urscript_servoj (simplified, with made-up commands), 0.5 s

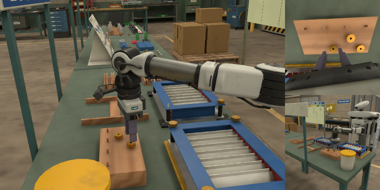R joints -39 98 87 74 83 95 -46, 852 15 97, 0 0 -100, 18 -98 0, 38. Torso joints 689. Base. Camera 897 719 488, -11 -93 -36, -99 13 -3
servoj([-0.6746, 1.7135, 1.5263, 1.2874, 1.4468, 1.6540, -0.8016])
rq_move(167)
set_torso([0.689])
set_base([0.000, 0.000, 0.0000])

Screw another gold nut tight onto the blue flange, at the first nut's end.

servoj([-0.6729, 1.6862, 1.5448, 1.2969, 1.4638, 1.6256, -0.8037])
set_base([0.000, 0.000, -0.0001])
